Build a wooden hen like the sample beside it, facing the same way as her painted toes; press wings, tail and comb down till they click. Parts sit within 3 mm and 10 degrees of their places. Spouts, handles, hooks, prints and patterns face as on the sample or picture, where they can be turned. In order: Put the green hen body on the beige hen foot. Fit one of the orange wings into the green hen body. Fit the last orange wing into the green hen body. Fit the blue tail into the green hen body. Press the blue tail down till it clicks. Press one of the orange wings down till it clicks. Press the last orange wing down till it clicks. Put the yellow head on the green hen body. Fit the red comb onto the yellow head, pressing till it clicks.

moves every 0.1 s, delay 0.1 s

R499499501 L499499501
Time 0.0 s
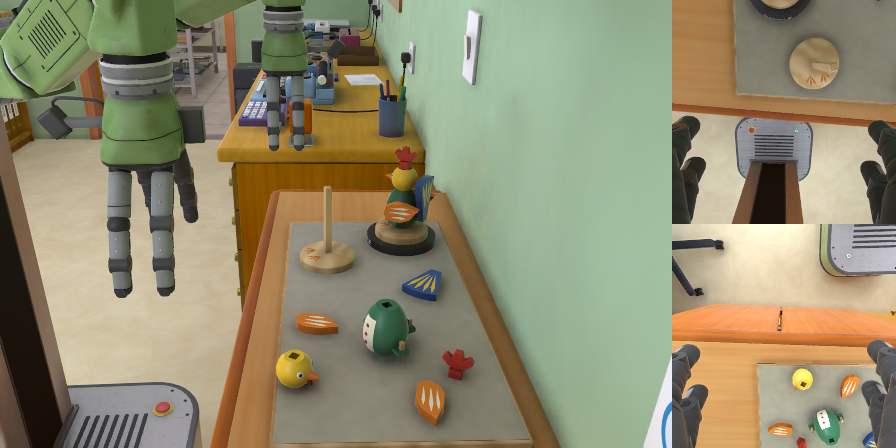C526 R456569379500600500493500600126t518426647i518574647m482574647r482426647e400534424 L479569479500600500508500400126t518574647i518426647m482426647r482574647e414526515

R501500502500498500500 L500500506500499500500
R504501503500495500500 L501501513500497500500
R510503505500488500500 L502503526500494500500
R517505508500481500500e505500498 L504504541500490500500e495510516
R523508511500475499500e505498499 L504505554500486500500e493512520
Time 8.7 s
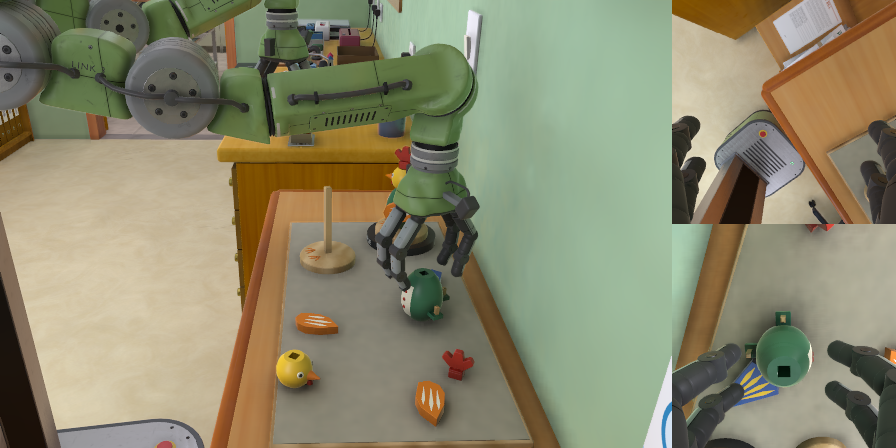C526 R530604426500600500410500457066t518460647i518542647m482542647r482458647e454539412 L473576540500600500585500447126t518574647i518426647m482426647r482574647e405534509

R499517500i500495500m500495500r500505500
R499507500t500504499i500495499m500495499r500505499
Rt500510498i500486497m500486497r500514497
Rt500499500i500499500m500499500r500501500
R499499499t500497501
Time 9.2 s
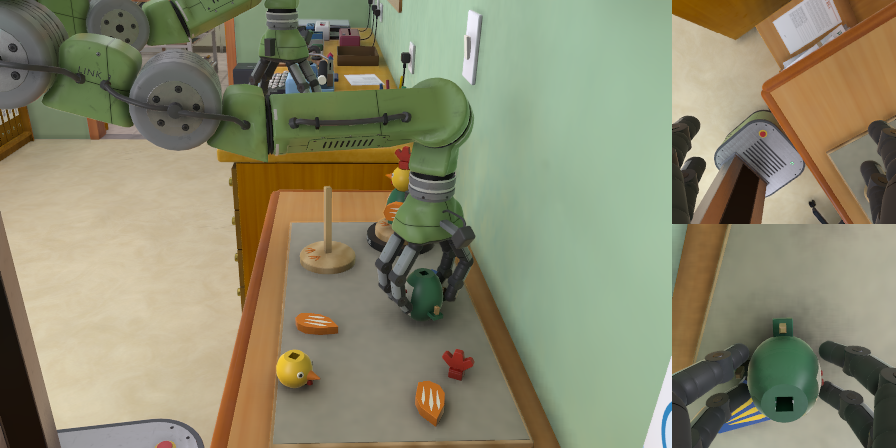C526 R530613427500600500410500457050t518467646i518534646m482534646r482466646e454542413 L473576540500600500585500447126t518574647i518426647m482426647r482574647e405534509

Rt500495501i500505501m500505501r500495501
Rt500498500
Rt500505500i500495500m500495500r500505500
Rt500510500i500494500m500495500r500505500
Rt500507500i500495500m500495500r500505500
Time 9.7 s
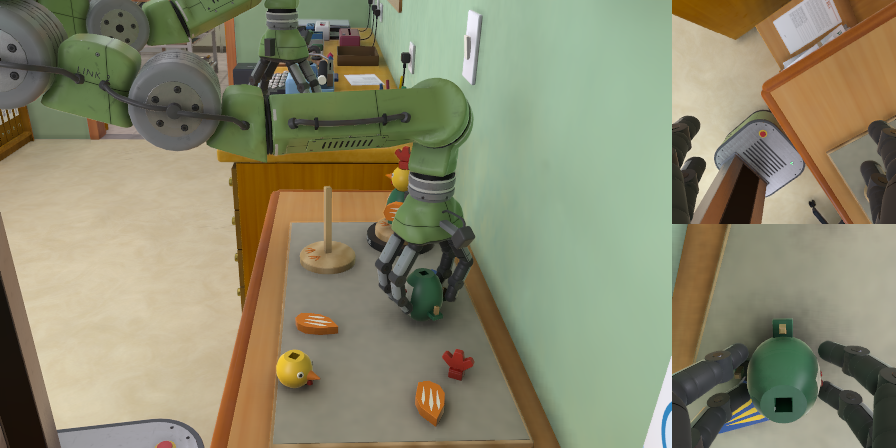C526 R530613426500600500410500457051t518466647i518534647m482533647r482467647e454542412 L473576540500600500585500447126t518574647i518426647m482426647r482574647e405534509

Rt500505500i500495500m500495500r500505500
Rt500499500i500499500m500499500r500505500
Rt500506499i500493499m500493499r500506499
Rt500515496i500481495m500480495r500519495
Rt500524492i500469489m500468489r500530489
Rt500525491i500466487m500466487r500533487
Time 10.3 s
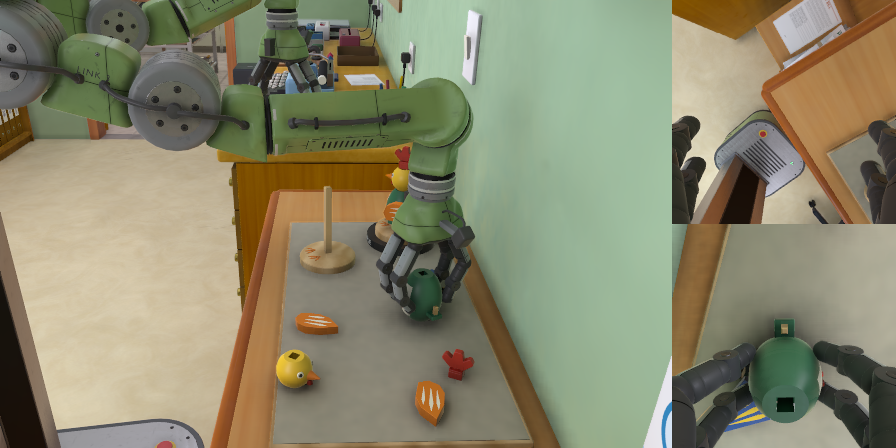C526 R529613426500600500410500457042t519472647i518530647m482531647r482471647e454542412 L473576540500600500585500447126t518574647i518426647m482426647r482574647e405534509

Rt500523491i500468487
Rt499522492i500469488r500530488
Rt499515495i500477493m500477493r500522493
Rt499517495i500475492m500474492r500524492
R499496500t499520493i500471490m500469489r500529490
R499491500t499522492i500468488m500467487r500531488
R496481504
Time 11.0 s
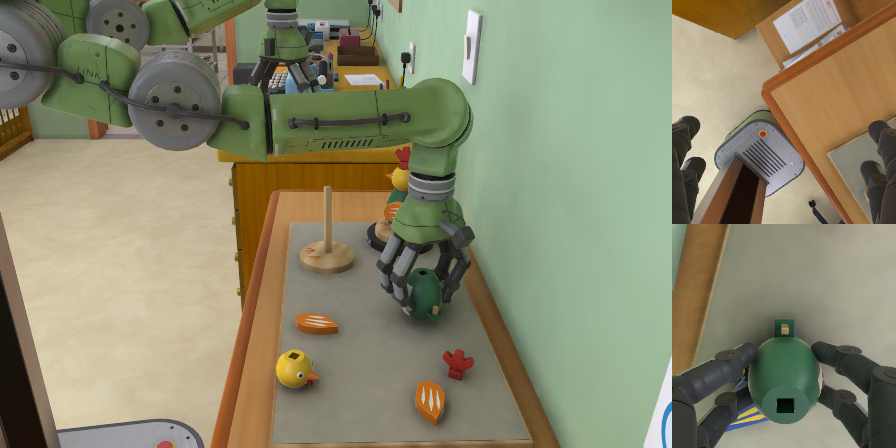C526 R529612426500600500410500457039t519473646i518529646m482530646r482472646e454542412 L473576540500600500585500447126t518574647i518426647m482426647r482574647e405534509

R491470509
R483460519500501500500
R474454529500502500500
R467452538
R463453542500502501500
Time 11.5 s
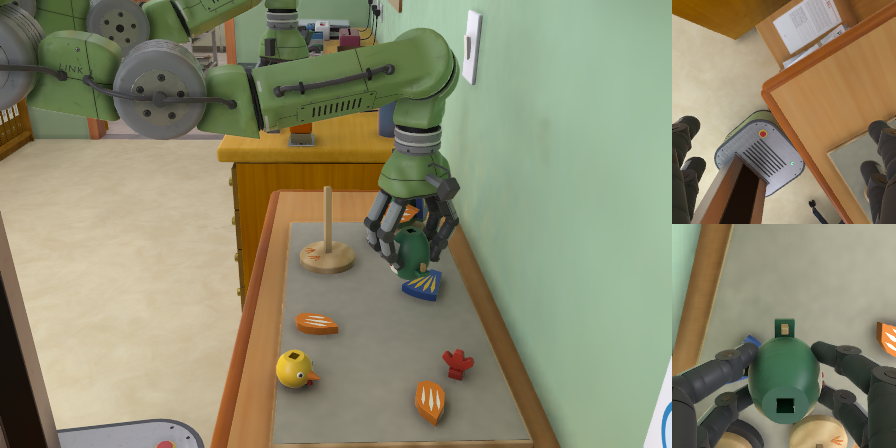C526 R524597434501600500409501458039t519473646i518528646m482529646r482472646e448538414 L473576540500600500585500447126t518574647i518426647m482426647r482574647e405534509

R462460544
R462470544500502501500e483486513 Le501501500
R463482542500502501500
R465491539500502501500
R471498532
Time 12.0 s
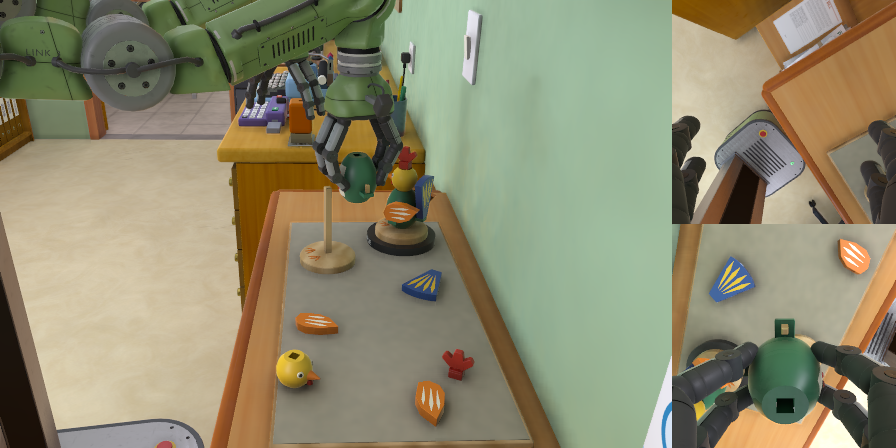C526 R505579455501600500408501461039t519473646i518528646m482529646r482472646e438533420 L473576540500600500585500447126t518574647i518426647m482426647r482574647e406534509

R481499522501501501500i501469488m501468488r501530488
R489500512
hold
hold
hold
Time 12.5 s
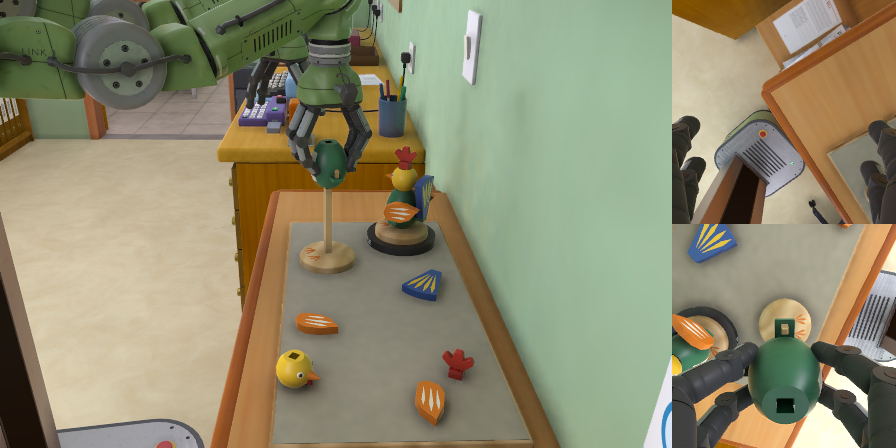C526 R496579466500600500407500463039t519473646i518528646m482529646r482472646e434534423 L473576541500600500585500447126t518574647i518426647m482426647r482574647e406534509

hold
R498500499
R498501499500501500500
R499504500
R499506500
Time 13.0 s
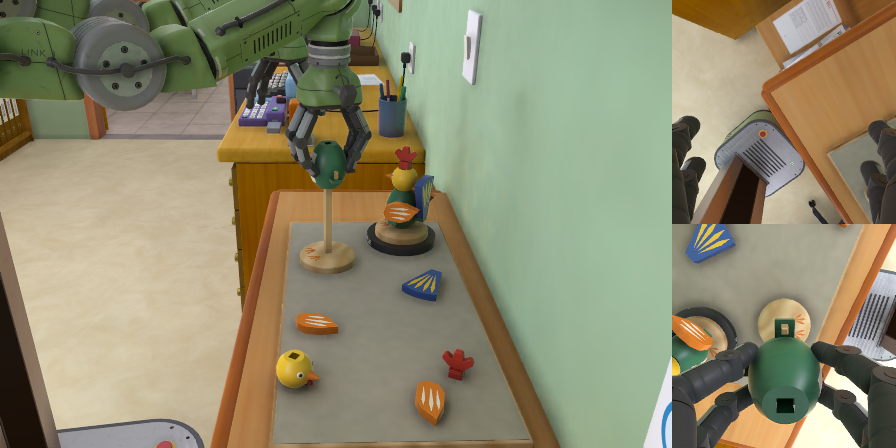C526 R496579466500600500407500464039t519473646i518528646m482529646r482472646e434534423 L473576540500600500585500447126t518574647i518426647m482426647r482574647e405534509

R499506499i501469488m501468488r501531488
R499503499i501469488m501468488r501531488
R499501499i501469488m501467487r501531488
Ri501469488m501467487r501531488
Ri501469488m501468488r501531488
Ri501469488m501468488r501531488
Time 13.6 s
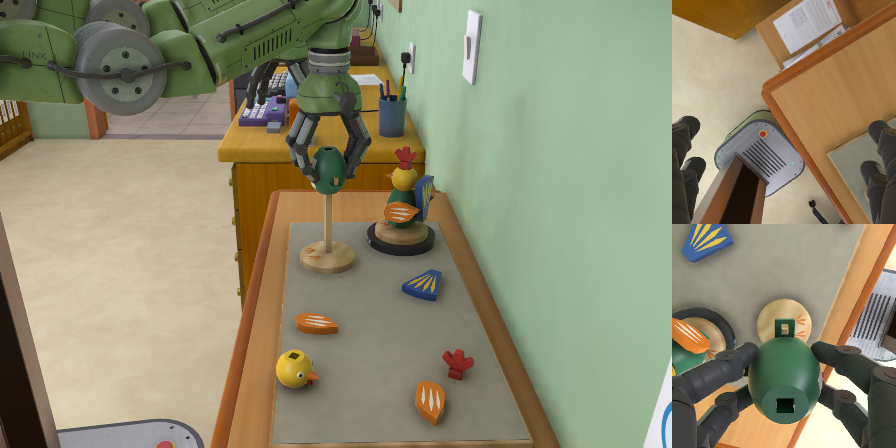C526 R496581466500600500407500464039t519473646i518528646m482529646r482472646e434535423 L473576540500600500585500447126t518574647i518426647m482426647r482574647e405534509

R499500499i501469488m501468488r501531488
R499504499i501469488m501468487r501531488
R499509499i501469488m501468487r501531488
R499519499i501469488m501468487r501531488
R500527499i502468488m502468488r502531488
R499533499i502468488m502468488r502531488
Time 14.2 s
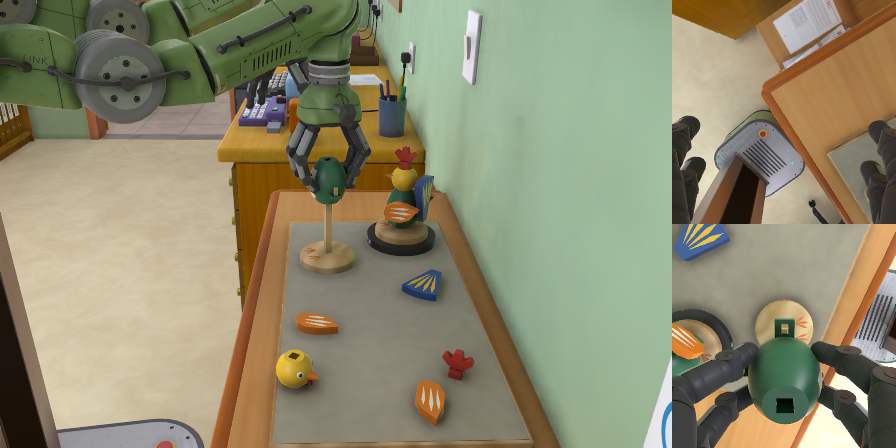C526 R496587466499600500407499464039t519473646i518528646m482529646r482472646e434538423 L473576540500600500585500447126t518574647i518426647m482426647r482574647e405534509

R499533499i502468488m502468488r502531488
R499533499i502468488m502468488r502531488
R499531499i502468488m502468488r502531488
R499526499i502468488m502468488r502531488
R499520500i502469488m502468488r502531488
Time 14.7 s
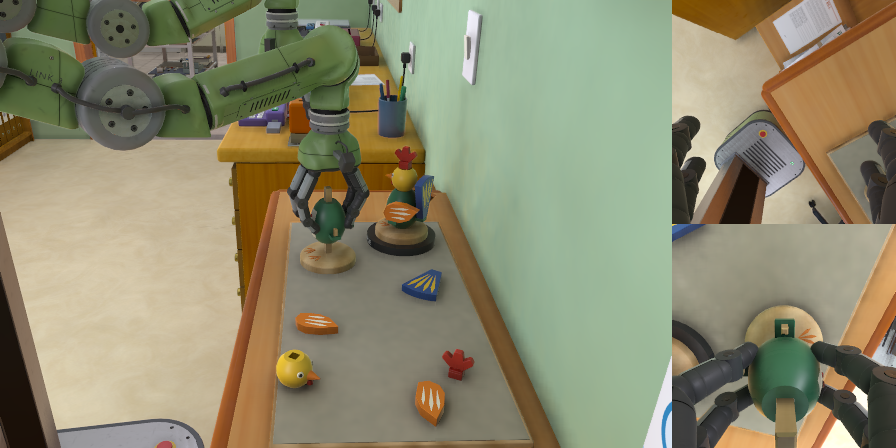C526 R496604466499600500407499464039t519473646i518528646m482529646r482472646e433545422 L473576540500600500585500447126t518574647i518426647m482426647r482574647e405534509

R499512500i502469488m502468488r502531488
R499506499i502469488m502468488r502531488
Ri502468488m502468488r502531488
Ri502468488m502468488r502531488
Ri502468488m502468488r502531488
Ri502468488m502468488r502531488
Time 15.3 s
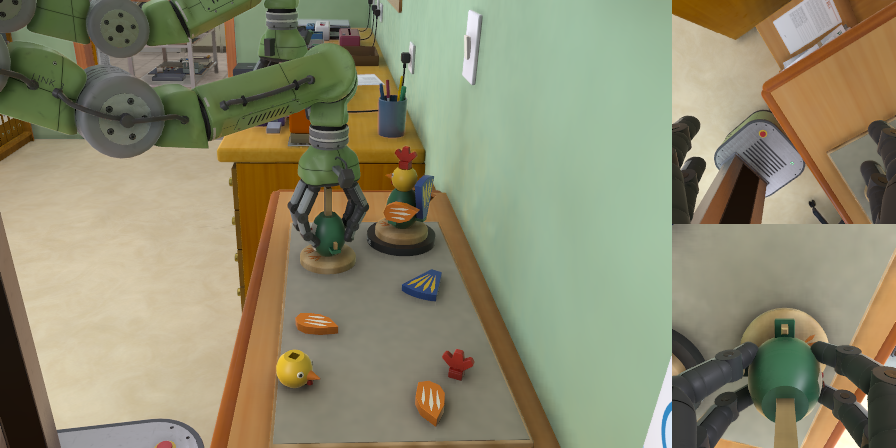C526 R496609466500600500407500464039t519473646i518528646m482529646r482472646e432548422 L473576540500600500585500447126t518574647i518426647m482426647r482574647e405534509

Rt499517494i502476492m502475492r502524492
R499501499t500506498i501491498m501491498r501508498
R499502499t500499500i500501500m500501500r500499500
Rt500499500i500501500m500501500r500499500
Rt500498500i500501500m500501500r500499500
R500501499t500498500i500502500m500502500r500499500
R500500499t500494500i500505500m500505500r500495500
R500494499t499487500i500512500m500512500r500488500
R501487497t499486500i500515500m500513500r500485500
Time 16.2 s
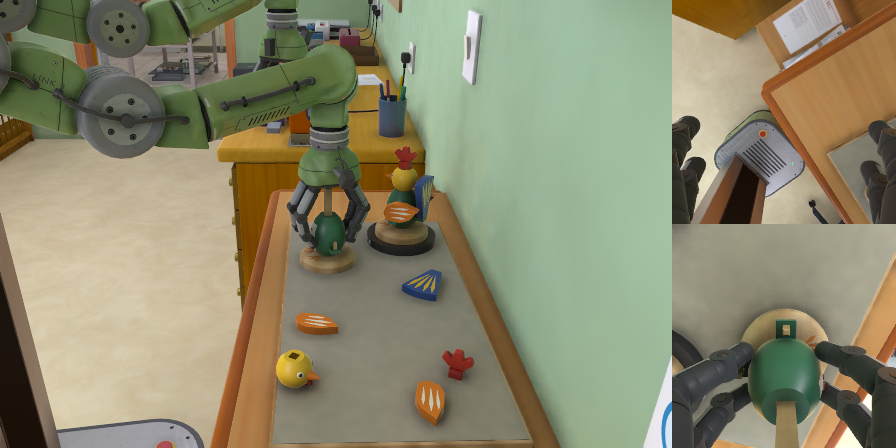C526 R496609466499600500407499464050t520468646i518533646m482534646r482467646e433548422 L473576540500600500585500447126t518574647i518426647m482426647r482574647e406534509

R506479488500497500500t499490500i500510500m500509500r500490500
R512475477500495500500
R519479464500492500500t500499500
R522488453500489500500
R517495447500487500500
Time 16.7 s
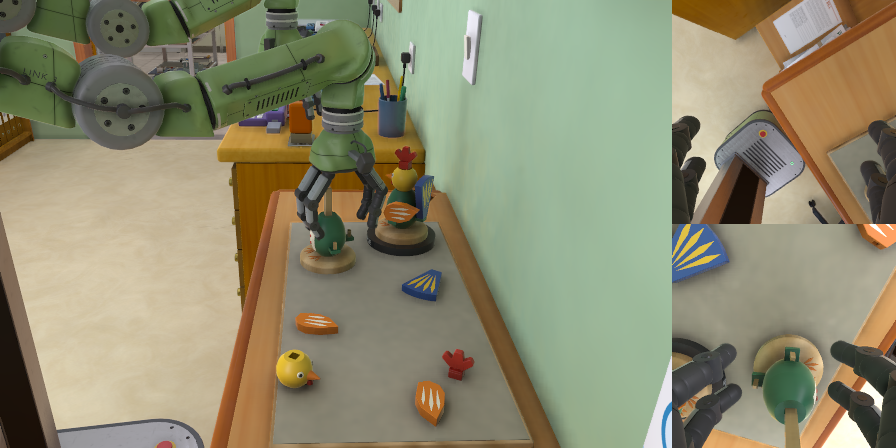C526 R502600455500600500410500456073t518456646i518545646m482545646r482456646e434544419 L473576540500600500585500447126t518574647i518426647m482426647r482574647e405534509

R509499445499487500500
R496504445499487500500
R485510447499487499500
R476519450499488499500
R473526456499489500500
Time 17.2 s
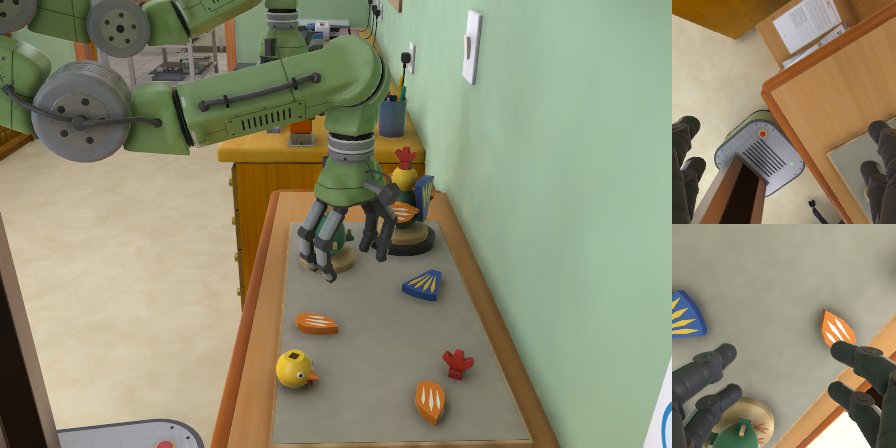C526 R502602427500600501423500436073t519456646i518545646m482545646r482456646e429544410 L473576540500600500585500447126t518574647i518426647m482426647r482574647e405534509

R478525468500492500500
R486518480500495500500
R493509491
R497502497499499500500
hold
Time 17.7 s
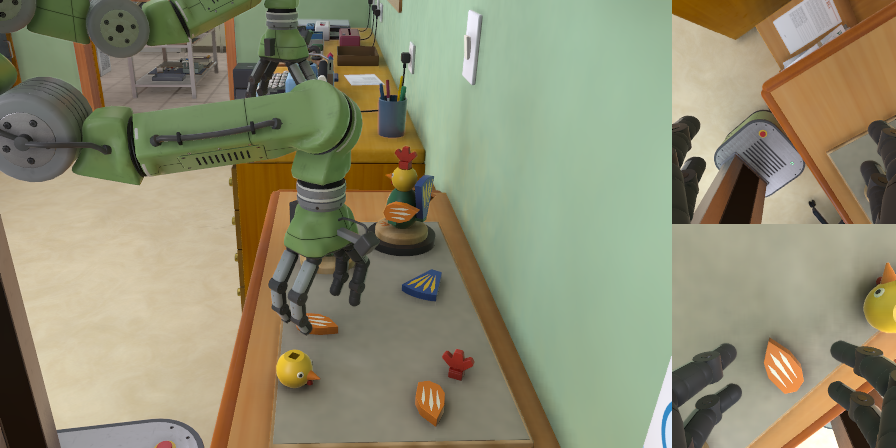C526 R494611415500600501430500429073t519456646i518545646m482545646r482456646e418548405 L473576540500600500585500447126t518574647i518426647m482426647r482574647e406534509

hold
R499502500t500503500i500497500m500497500r500503500
R499506500t500509500i500491500m500491500r500509500
R499512500t500502500i500497500m500497500r500503500
R499516500t500509499i500487499m500487499r500513499
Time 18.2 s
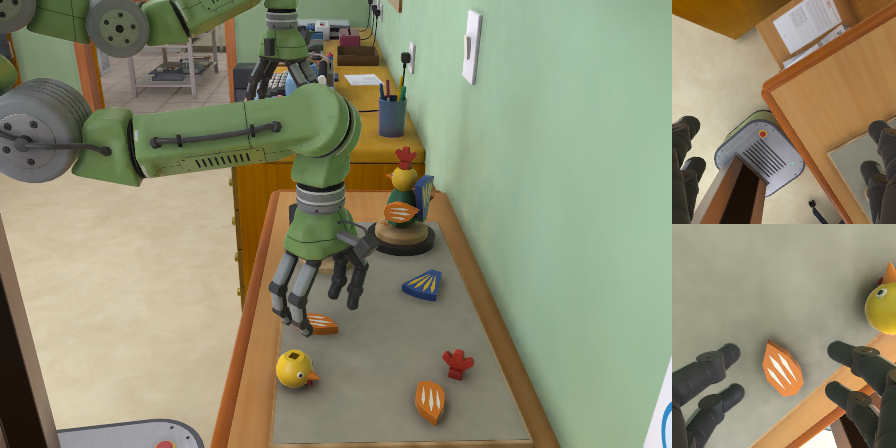C526 R494612415500600500430500428068t519458646i518542646m482542646r482458646e418548405 L473576540500600500585500447126t518574647i518426647m482426647r482574647e406534509

R500514500t500503500i500497500m500497500r500503500
R500509499t500505500i500495500m500495500r500505500
Rt500504500i500494500m500494500r500506500
Rt500512498i500482497m500482497r500518497
Rt500502500i500496500m500496500r500504500
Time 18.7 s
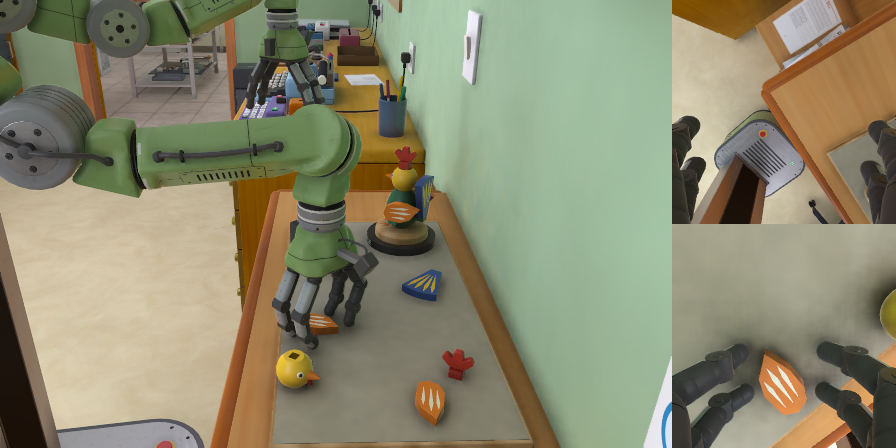C526 R494618415500600500430500428049t519467646i518532646m482532646r482468646e418550405 L473576540500600500585500447126t518574647i518426647m482426647r482574647e406534509

R499500500t500498501i500504501m500504501r500496501
Rm500509502r500490502
Rr500493501
Rr500497500
Rt500498500i500502500m500493501r500507501
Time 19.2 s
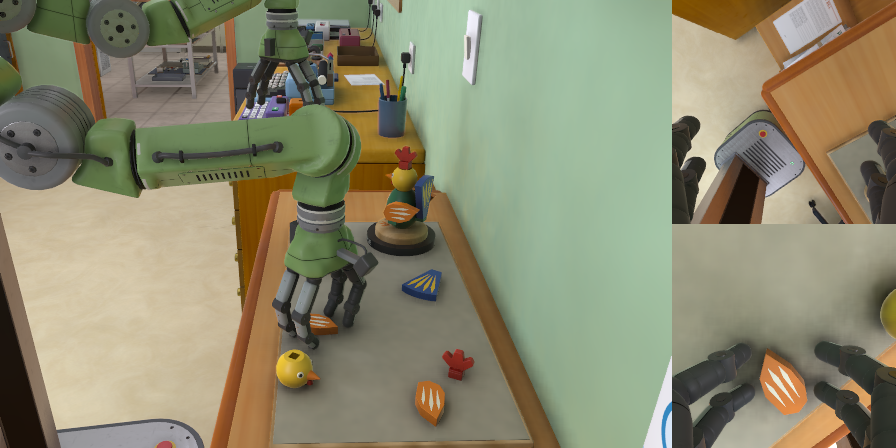C526 R494618415500600500430500428049t519467647i518532647m482533647r482467647e418550405 L473576540500600500585500447126t518574647i518426647m482426647r482574647e406534509

Ri500502500r500507501
Rm500492500r500507501
Rm500491500r500508500
Rm500491499r500509499
Rm500491499r500509499
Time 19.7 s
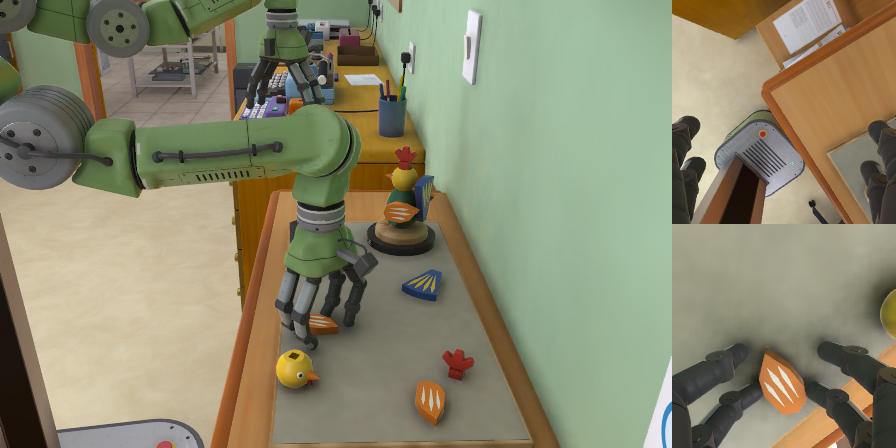C526 R494618415500600500430500428053t519466647i518534647m482524648r482475648e418550405 L473576540500600500585500447126t518574647i518426647m482426647r482574647e406534509

Rm500490498r500510498
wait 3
R499498500
R499496500499500499500
R499493501496499497500
R498491503492499494500
R497489507486499489500
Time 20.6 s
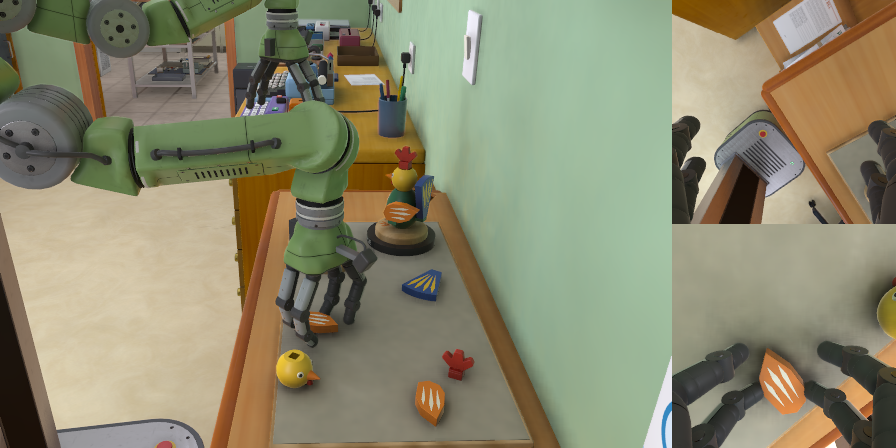C526 R494617415501600498430499428053t519465647i518534647m482523648r482476648e417550405 L473576540500600500585500447126t518574647i518426647m482426647r482574647e406534509

R496488509481499484500
R496488510477499481500
R496489510475499481500
R496490511475499481500
R496491510475498480500
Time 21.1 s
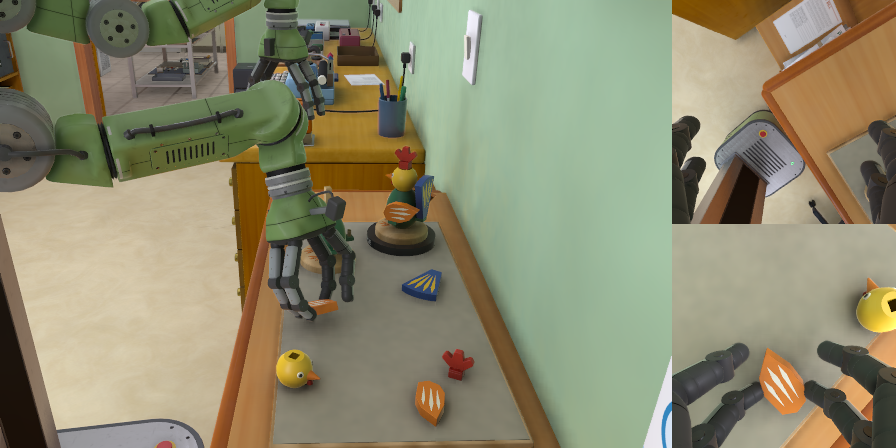C526 R494611419528590465431494428053t519465647i518534647m482523648r482476648e408551405 L473576540500600500585500447126t518574647i518426647m482426647r482574647e406534509

R497494510475498480500
R497496510474499480500
R497500509474500481500
R497503509474499481500
R497506508476499481500
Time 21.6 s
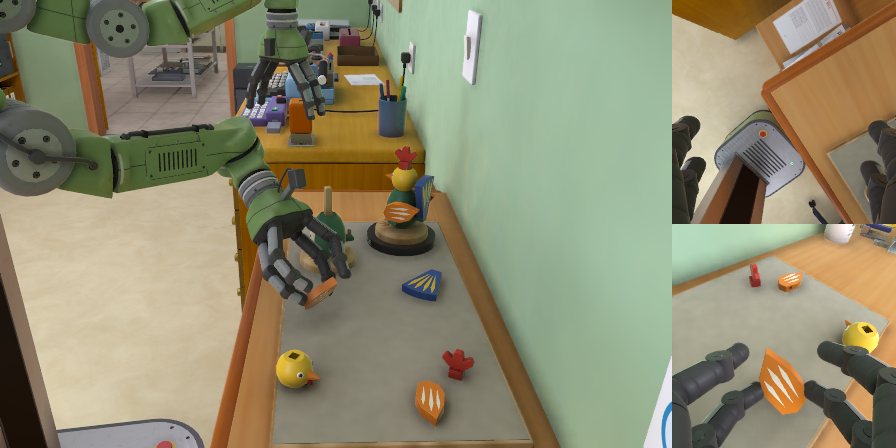C526 R493607423554551433429486431053t519465647i518534647m482523648r482476648e410555409 L473576540500600500585500447126t518574647i518426647m482426647r482574647e406534509

R498509508478499483500
R498510506483500487500
R499509504488500491500
R499507501494500495500
R499504499
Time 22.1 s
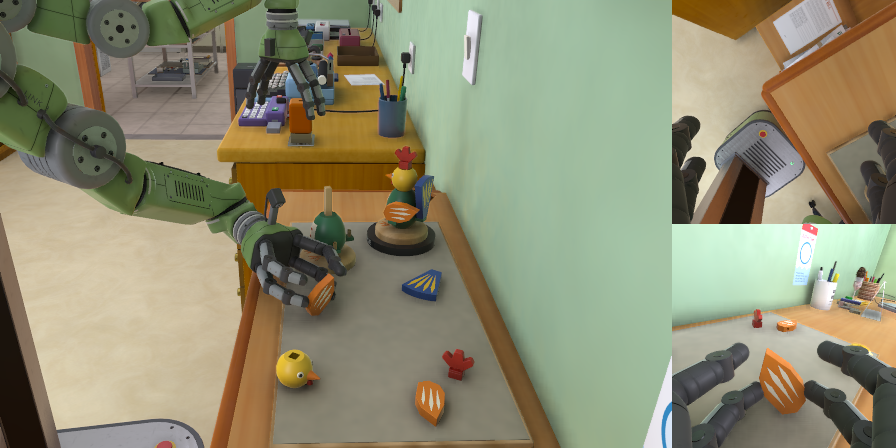C526 R492610427563510423425482436053t519465647i518534647m482523648r482476648e419558423 L473576541500600500585500447126t518574647i518426647m482426647r482574647e406534509

R499502499
hold
hold
hold
hold
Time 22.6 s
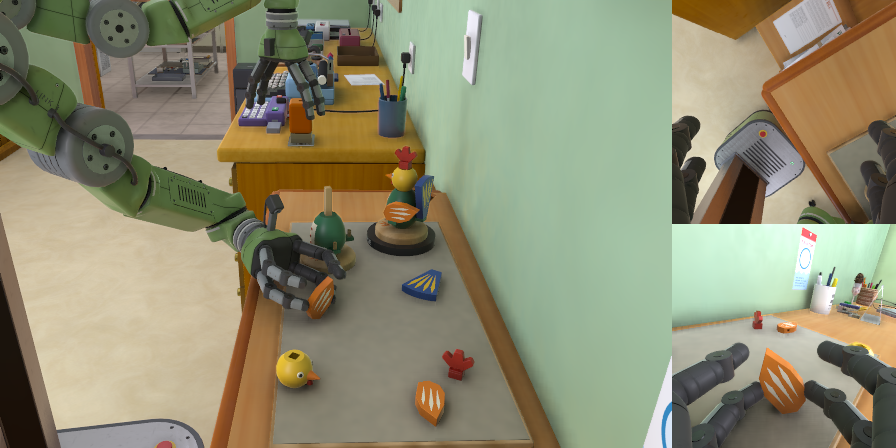C526 R492612427563507423425483436053t519465647i518534647m482523648r482476648e419559425 L473576540500600500585500447126t518574647i518426647m482426647r482574647e406534509

hold
hold
R500500498
hold
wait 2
Rm500512501r500487501
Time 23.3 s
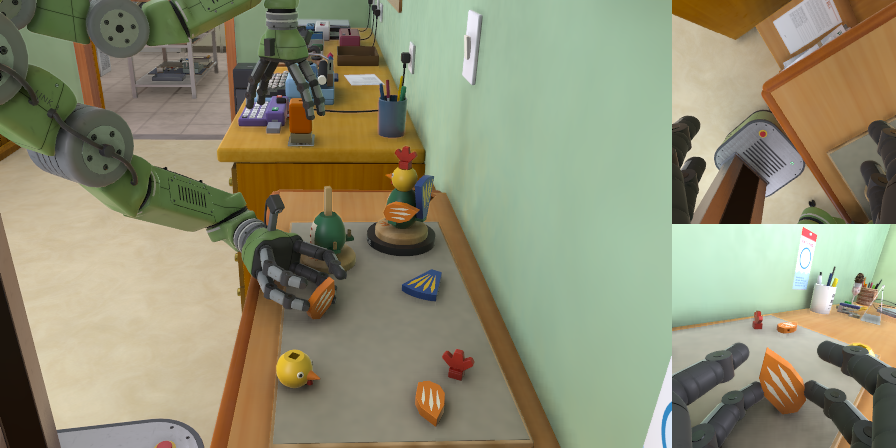C526 R492612427563507423425482436053t519465647i518534647m482523648r482476648e419559425 L473576540500600500585500447126t518574647i518426647m482426647r482574647e406534509

Rm500514502r500486502
Rm500514502r500486502
Rm500515501r500485501
Rm500513500r500487500
Rm500511499r500489499
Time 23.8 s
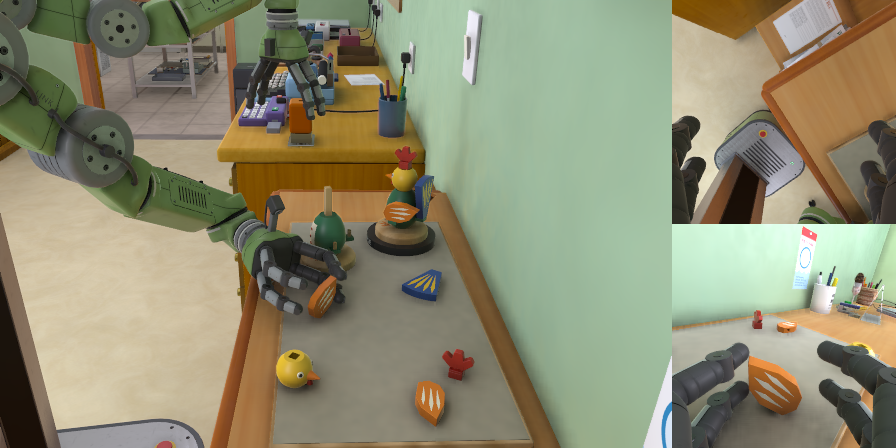C526 R493612426563508423425482436053t519465647i518534647m482540650r482459650e419559425 L473576540500600500585500447126t518574647i518426647m482426647r482574647e406534509

Rm500509498r500491498
Rm500508498r500492498
Rm500508497r500492497
Rm500508498r500494498
hold
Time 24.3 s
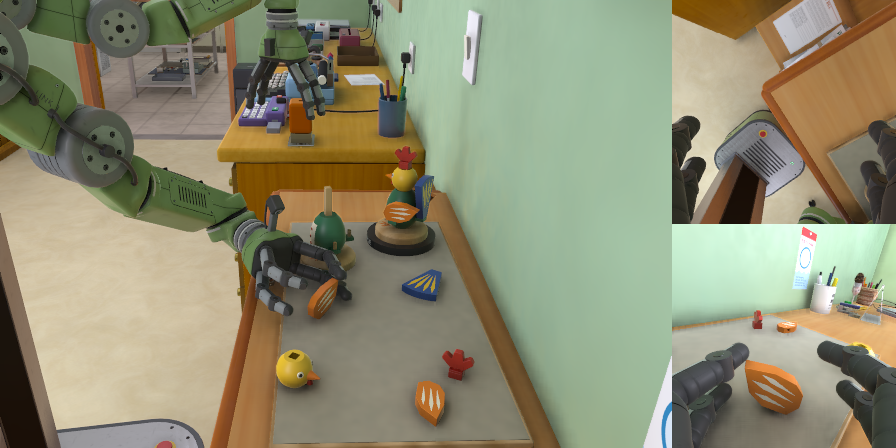C526 R493612426563508423425482436053t519465647i518534647m482553648r482446648e419559425 L473576540500600500585500447126t518574647i518426647m482426647r482574647e406534509

Rm500503499
hold
Rr500499500
R500498504500498502500t500506500i500494500m500495500r500505500
R501496511500496506500t500511500i500489500m500490500r500510500
R503495514502491512500t500512500i500488500m500488500r500511500
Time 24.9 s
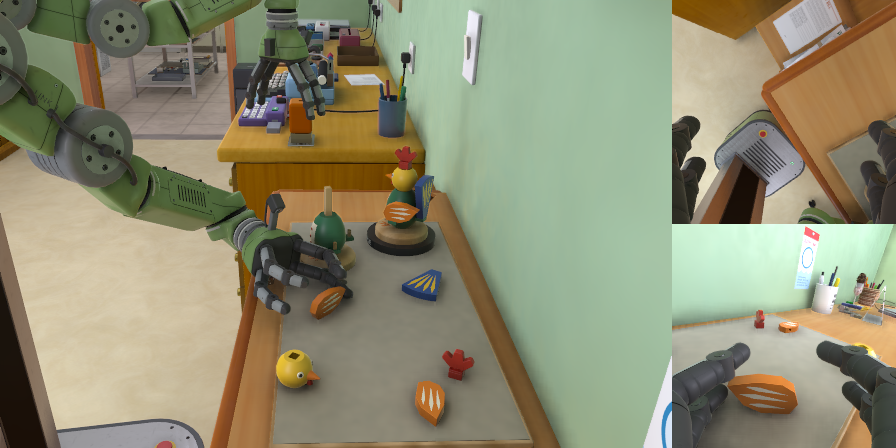C526 R493611428564509424426481435048t519468647i518532647m482555646r482445647e419559424 L473576540500600500585500447126t518574647i518426647m482426647r482574647e406534509

R507493511503485520500t500505500i500495500m500488500r500511500
R510493506504480527500t500505500i500495500m500488500r500511500
R511491503505477531500m500488500r500512500
R511490502505476532500i500497500m500488500r500512500
R511489503505475533500m500488500r500512500
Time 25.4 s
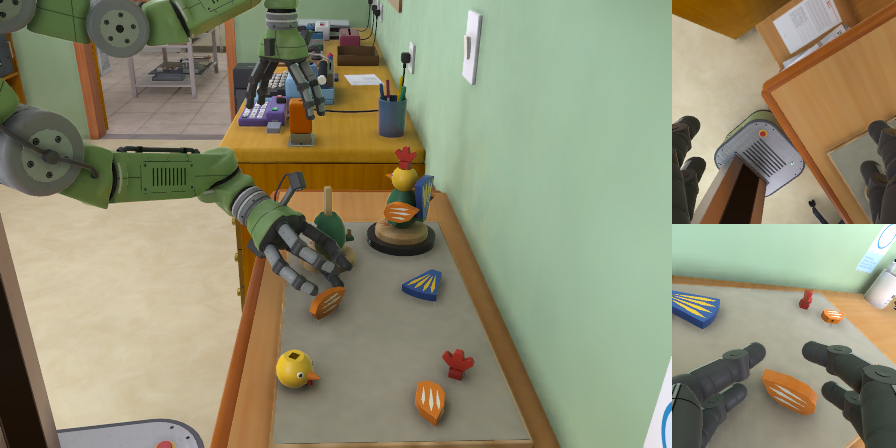C526 R497609433573543447463461416027t519479647i518522647m482538647r482462647e410556410 L473576540500600500585500447126t518574647i518426647m482426647r482574647e406534509

R511491503505475533500i500499500m500488500r500512500
R510492503505475533500m500488500r500513500
R509493503505475533500t500506498i500491497m500493498r500507498
R508495502505475533500t500500499i500499500m500499500r500502500
R507499501505475533500t500501500i500499500m500499500r500502500
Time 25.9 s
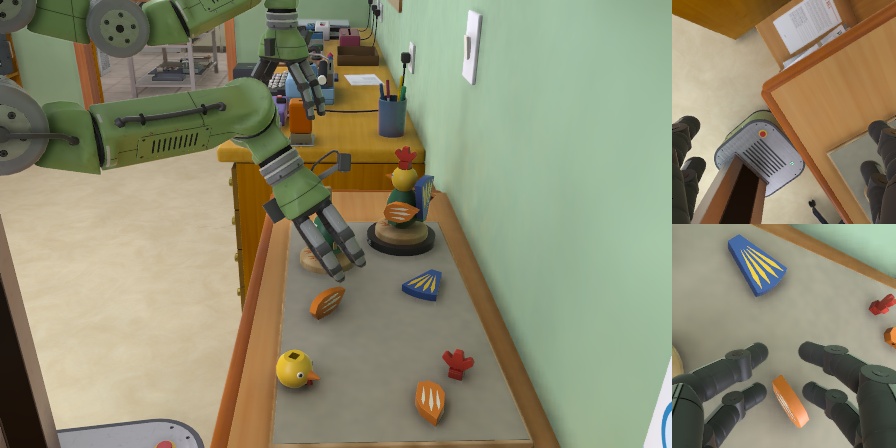C526 R503606435550584481525464410019t519482646i518517646m482522646r482478646e406547404 L473576540500600500585500447126t518574647i518426647m482426647r482574647e406534509

R505504500505475533500t500497501i500504501m500498501e543491515
R504507499505477530500
R503511497504481525500
R501513497503487517500r500501500
R497517496502493510500
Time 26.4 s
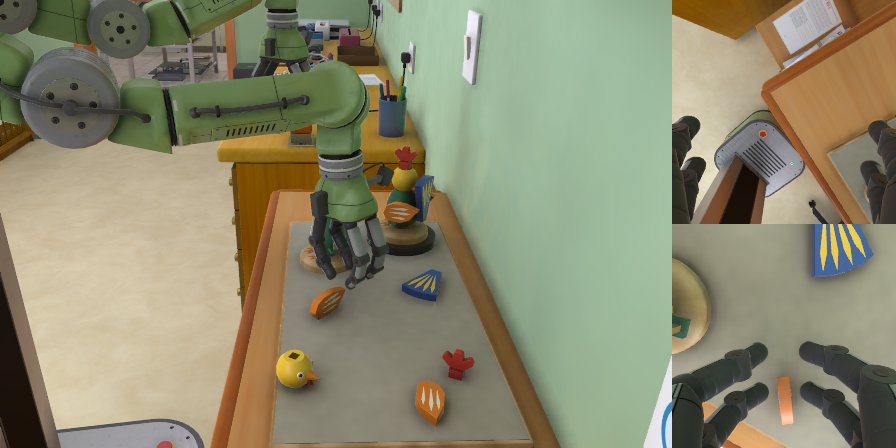C526 R504610435506600499568495427024t519480646i518520646m482521647r482479647e426541411 L473576540500600500585500447126t518574647i518426647m482426647r482574647e406535509

R496514497
R497507498
hold
hold
hold
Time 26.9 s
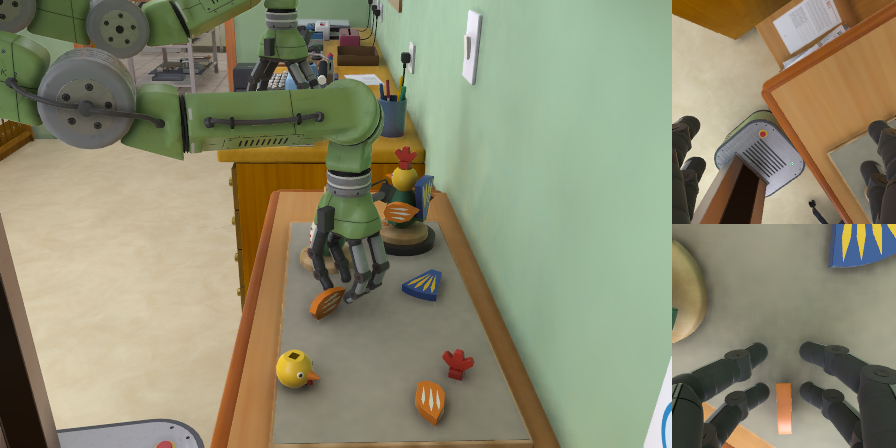C526 R503615435500600501571500429024t519480647i518520646m482520647r482480647e430541411 L473576540500600500585500447126t518574647i518426647m482426647r482574647e406535509

R499496499
R499491499
R499485500
R499481500
R499482500
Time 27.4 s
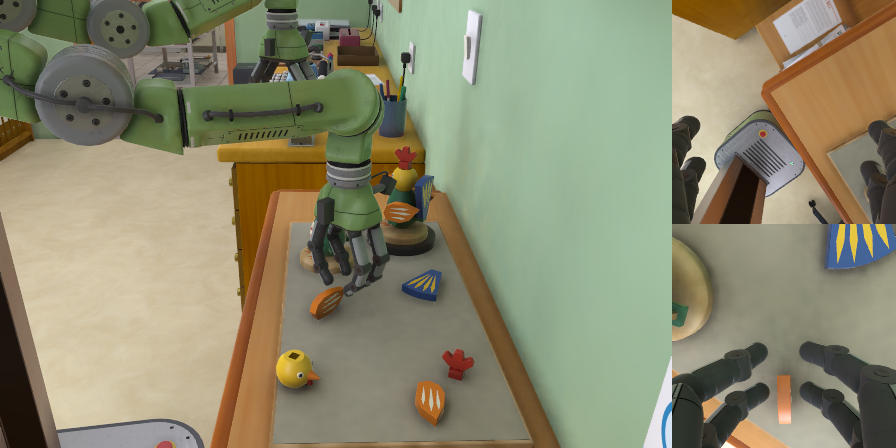C526 R503611435500600501571500429024t519480647i518520646m482520647r482480647e430540411 L473576540500600500585500447126t518574647i518426647m482426647r482574647e406535509

R500487499
hold
R499498499
hold
hold
hold
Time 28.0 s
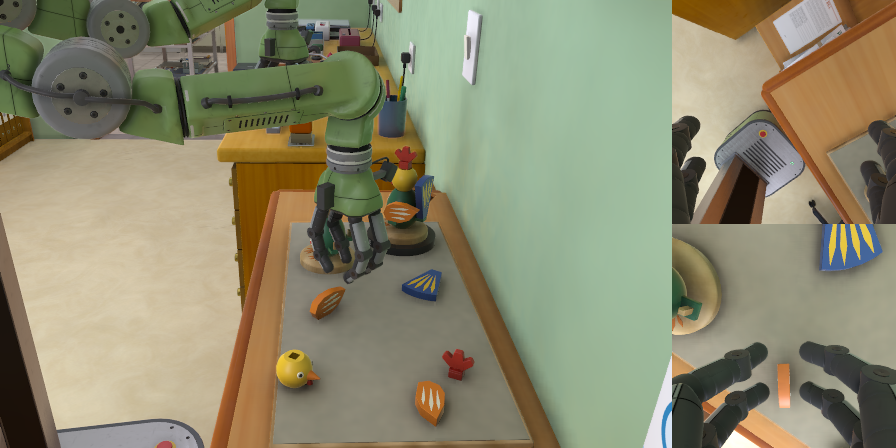C526 R503606434500600500571500429024t519480647i518520646m482520647r482480647e430538411 L473576540500600500585500447126t518574647i518426647m482426647r482574647e406535509

hold
hold
R499499500
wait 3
R499503500
R500508500
R500515500
R499519500
R499517500
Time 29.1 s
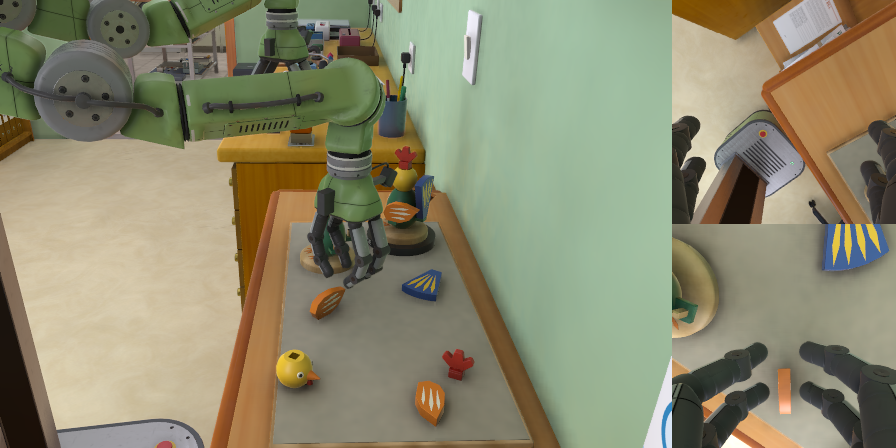C526 R503609435500600500571500429024t519480647i518520646m482520647r482480647e430539411 L473576540500600500585500447126t518574647i518426647m482426647r482574647e406535509

R499511500
hold
hold
hold
hold
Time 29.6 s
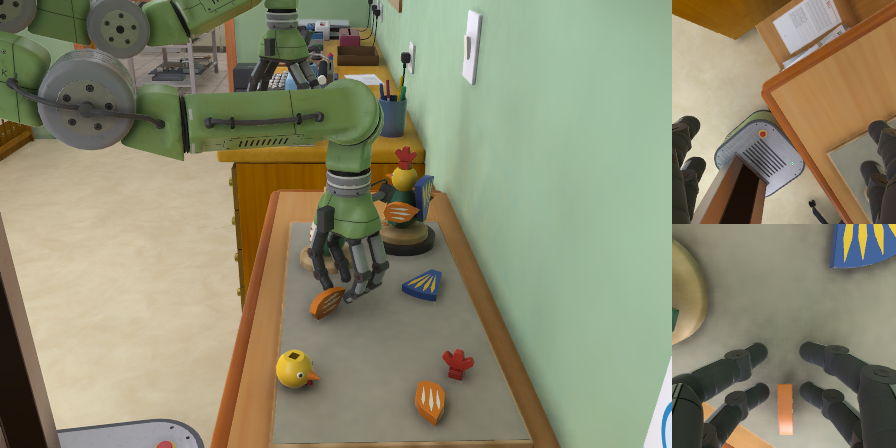C526 R503615435500600500571500429024t519480647i518520646m482520647r482480647e430541411 L473576540500600500585500447126t518574647i518426647m482426647r482574647e406535509

R500494499499500500500
R500487499
R499483500500500500500
R499484500
R499490500
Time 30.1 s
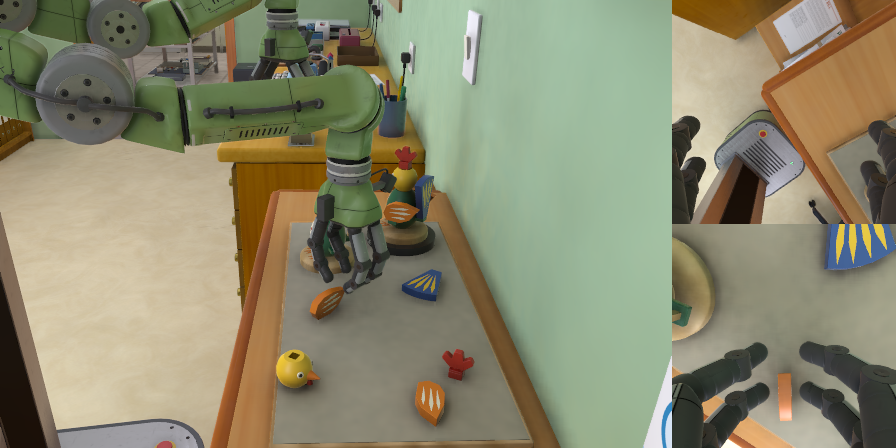C526 R503610435500600500571500429024t519480647i518520646m482520647r482480647e430540411 L473576540500600500585500447126t518574647i518426647m482426647r482574647e406535509

hold
hold
hold
R499495499
R499488499
R499479499
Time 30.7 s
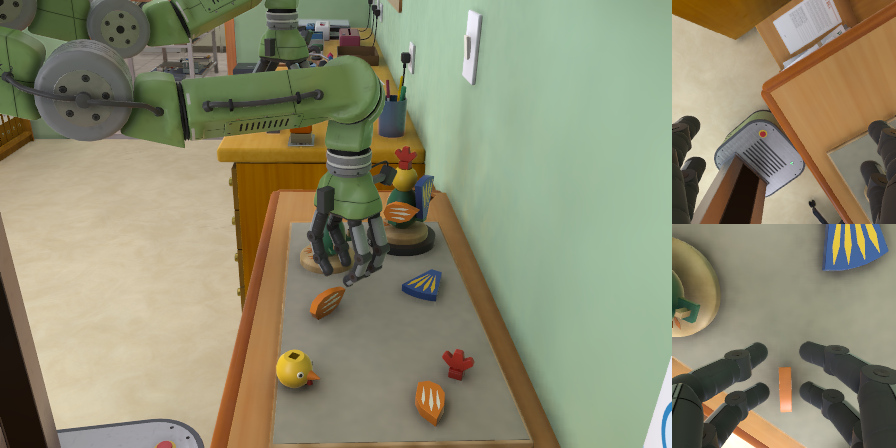C526 R503608435500600500571500429024t519480647i518520646m482520647r482480647e430539411 L473576540500600500585500447126t518574647i518426647m482426647r482574647e406535509

R499475500e501494500
R500477500e502496501
R500484500
R500491500
R499497500
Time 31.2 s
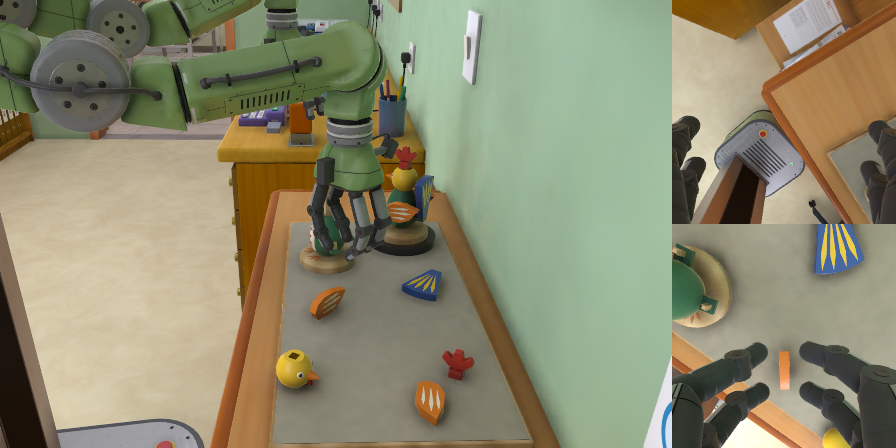C526 R503597435500600500571500429024t519480647i518520646m482520647r482480647e430536411 L473576540500600500585500447126t518574647i518426647m482426647r482574647e406535509

hold
hold
R499494499t500494500i500506500m500506500r500495500
R499489499t500490500i500510500m500510500r500490500
R499487499e501501500 Le501499500
R499490500e502502501
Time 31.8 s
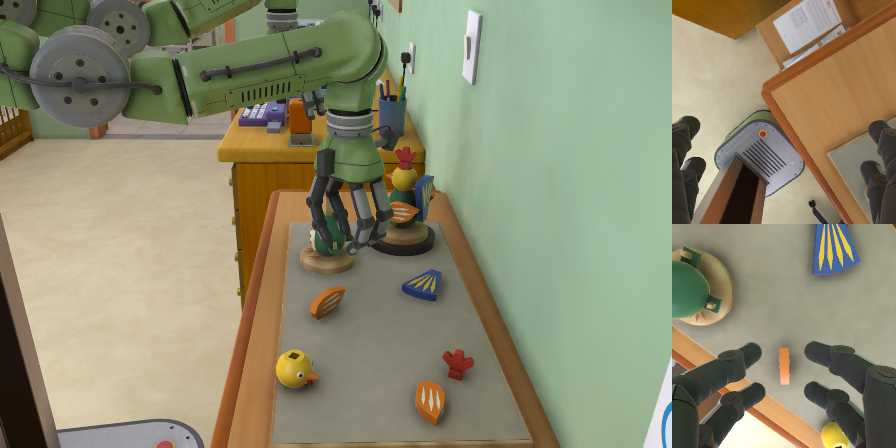C526 R503594435500600500571500429037t519473647i518526646m482526647r482474647e430535411 L473576540500600500585500447126t518574647i518426647m482426647r482574647e406535509

Rt500498500e502501501
R499500500
R499510499
R499519499
R499528499
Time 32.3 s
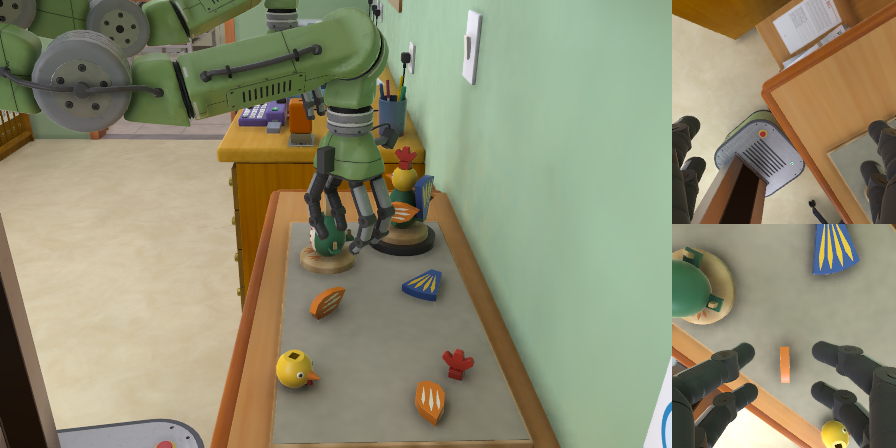C526 R503595435500600500571500429044t519470647i518530646m482530647r482470647e430536411 L473576540500600500585500447126t518574647i518426647m482426647r482574647e406534509

R499533500
R499528500
R499518500
R499508499
R499502499
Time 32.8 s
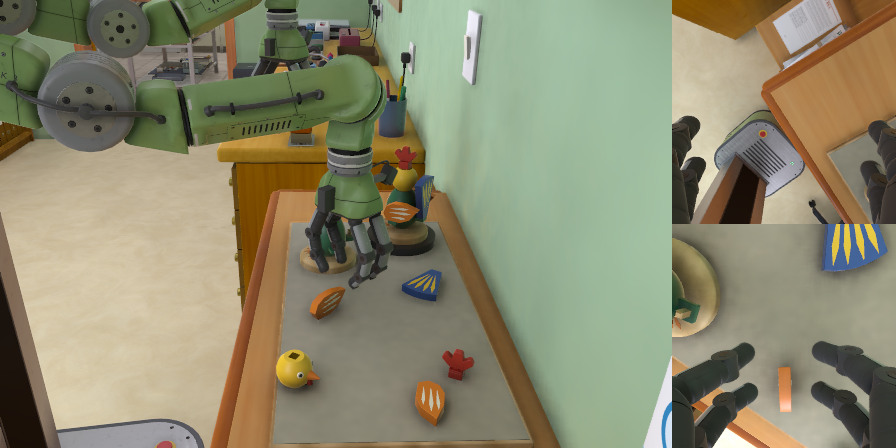C526 R503608435500600500571500429044t519470647i518530646m482530647r482470647e430542411 L473576540500600500585500447126t518574647i518426647m482426647r482574647e406534509

hold
hold
R499494500
R499488500
R499480500
R499475499
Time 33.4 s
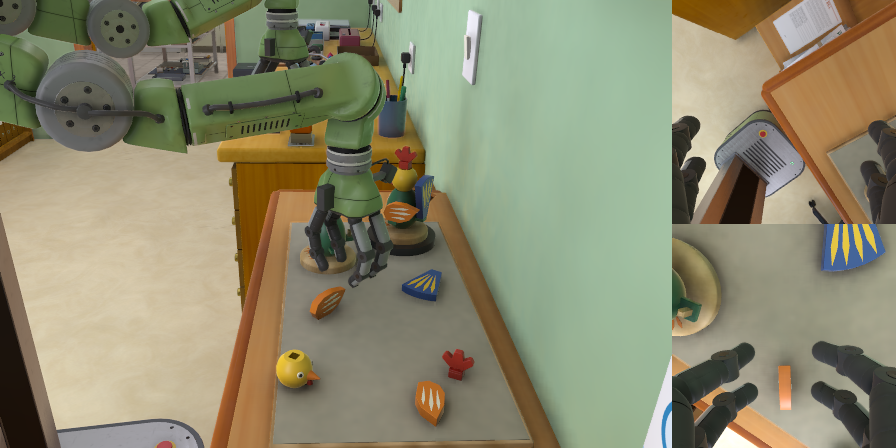C526 R503606435500600500571500429044t519470647i518530646m482530647r482470647e430541411 L473576540500600500585500447126t518574647i518426647m482426647r482574647e406534509

R499477499
R499484500
R500491500
hold
hold
